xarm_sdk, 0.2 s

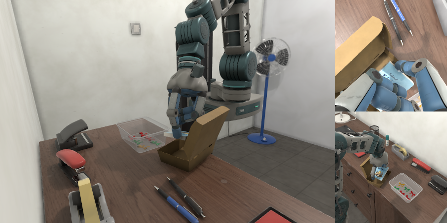R 334 -472 92, 20 -31 -93, -94 -33 -10, 0, tips 0 22 128, 23 0 161, 0 -18 95, -90 0 155. Camera 716 -761 286, -81 52 -28, 55 83 -4
arm.set_servo_cartesian([334.1, -471.7, 92.4, -174.1, -20.9, -72.6])
arm.set_gripper_position(0)
arm.move_thumb(0.0, 21.7, 127.9)
arm.move_index(22.8, 0.0, 160.7)
arm.move_middle(0.0, -18.2, 95.5)
arm.move_ring(-90.4, 0.0, 155.1)

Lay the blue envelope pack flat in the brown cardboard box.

arm.set_servo_cartesian([334.2, -471.9, 90.9, -174.0, -20.8, -73.0])
arm.move_thumb(0.0, 28.2, 120.8)
arm.move_index(14.1, 0.0, 157.3)
arm.move_middle(0.0, -23.5, 95.3)
arm.move_ring(-82.9, 0.0, 157.2)
